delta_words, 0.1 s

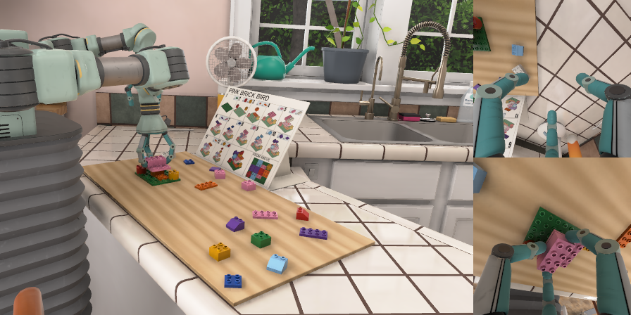R -241 386 1215, 9 99 -11, 59 -15 -79, 47, tips 0 -19 140, 36 10 144, -37 10 144. L -330 248 1473, 0 100 0, -94 0 35, 85, tips 0 51 147, 44 -25 147, -44 -25 147. Base. Camera 442, 1 28 96, 100 -5 0

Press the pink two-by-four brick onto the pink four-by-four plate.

R down 12 near 1 tipaway 0 close 15t500502500i471494491m529494492 L away 1 tipaway 0 open 1t500500500i500500500m500500500 B500500500
